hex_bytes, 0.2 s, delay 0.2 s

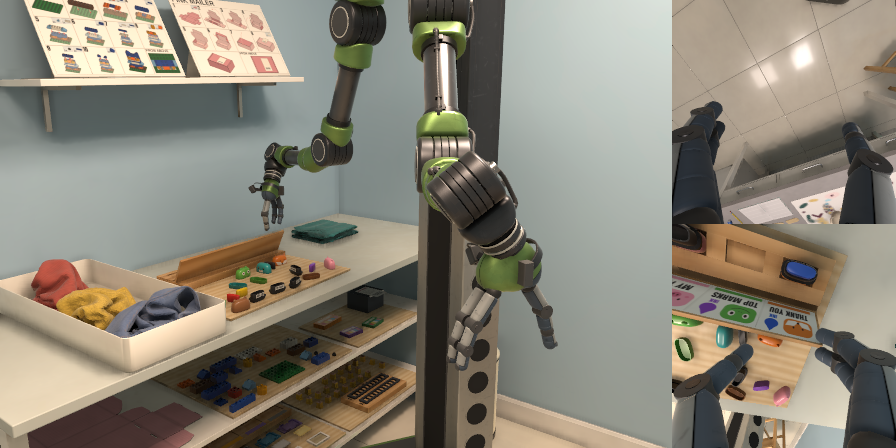R -229 484 2074, -2 100 4, 29 -3 96, 68, tips 0 -43 146, 12 43 147, -12 42 146. L 227 360 777, 0 100 0, 94 0 34, 126, tips 0 75 145, 12 -74 147, -12 -74 147. Base. Camera 632, 0 23 97, 100 1 0

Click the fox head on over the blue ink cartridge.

76773880172288D34A7458008008008008008008008008007F7801806800800800000800800800800800800800800800800800800
